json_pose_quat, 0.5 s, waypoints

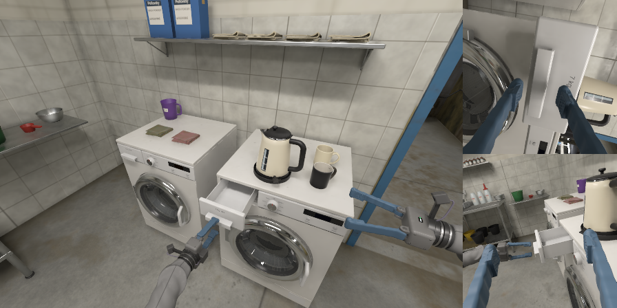R 483 -364 1022, 57 82 -7, 82 -57 -4, 124. L 630 43 762, 87 -47 -17, 15 -8 98, 50. Camera 109 -4 1448, 84 -4 -54, -5 -100 0
{"right": {"position": [0.483, -0.364, 1.022], "rotation": [0.329, -0.655, -0.326, -0.598], "gripper": 0.124}, "left": {"position": [0.630, 0.043, 0.762], "rotation": [0.553, 0.658, 0.393, 0.328], "gripper": 0.050}}

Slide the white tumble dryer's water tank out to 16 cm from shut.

{"left": {"position": [0.576, 0.073, 0.779], "rotation": [0.554, 0.657, 0.392, 0.328]}}
